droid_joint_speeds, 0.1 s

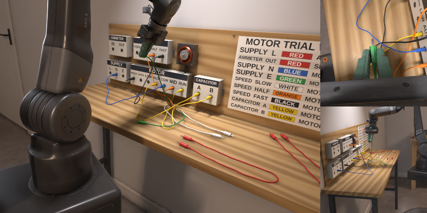R joints -27 20 78 32 75 -81, 457 269 1071, -11 52 -85, 98 20 0, 12. Torso joints 396. Base. Camera -32 -545 1187, 55 76 -34, 82 -57 5

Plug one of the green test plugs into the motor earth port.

[-0.36, -0.03, 0.05, -0.15, -0.54, 0.96, 1.00, 0.000, 0.000, 0.000, 0.00]
